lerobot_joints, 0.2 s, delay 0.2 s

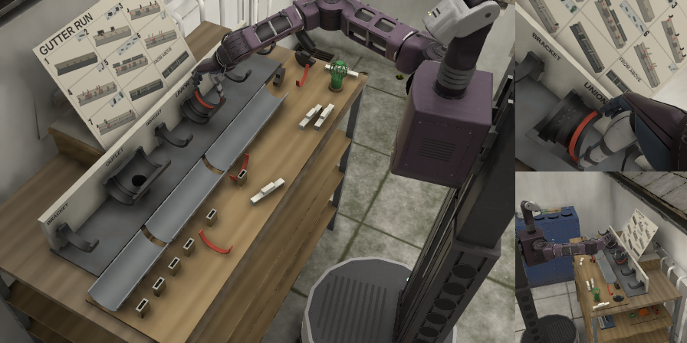R joints 95 31 -107 77 60 -63 71, 646 -164 118, -1 -5 -100, 97 -25 0, 72, tips 13 -2 106, 17 82 106, 3 83 106, -10 83 102, -23 83 88. Torso joints 677. Base. Camera 187 924 1116, 18 -63 -75, -96 -29 2
{"j1.pos": 94.9, "j2.pos": 31.5, "j3.pos": -107.2, "j4.pos": 77.3, "j5.pos": 60.3, "j6.pos": -63.1, "j7.pos": 71.0, "grip.pos": 90, "thumb_x.pos": 12.8, "thumb_y.pos": -2.5, "thumb_z.pos": 105.5, "index_x.pos": 17.5, "index_y.pos": 82.1, "index_z.pos": 105.6, "middle_x.pos": 3.3, "middle_y.pos": 83.0, "middle_z.pos": 105.6, "ring_x.pos": -10.2, "ring_y.pos": 83.4, "ring_z.pos": 101.8, "little_x.pos": -23.4, "little_y.pos": 83.1, "little_z.pos": 88.3, "t1.pos": 677.4, "forward.pos": 0.0, "left.pos": 0.0, "turn_left.pos": 0.0}

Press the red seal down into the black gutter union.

{"j1.pos": 93.8, "j2.pos": 31.3, "j3.pos": -107.3, "j4.pos": 77.0, "j5.pos": 59.4, "j6.pos": -62.4, "j7.pos": 71.6, "grip.pos": 93, "thumb_x.pos": 13.0, "thumb_y.pos": -4.1, "thumb_z.pos": 105.1, "index_x.pos": 17.4, "index_y.pos": 82.7, "index_z.pos": 105.5, "middle_x.pos": 3.3, "middle_y.pos": 83.5, "middle_z.pos": 105.5, "ring_x.pos": -10.3, "ring_y.pos": 83.4, "ring_z.pos": 101.8, "little_x.pos": -23.5, "little_y.pos": 83.1, "little_z.pos": 88.3, "t1.pos": 677.4, "forward.pos": 0.1, "left.pos": 0.0, "turn_left.pos": 0.0}
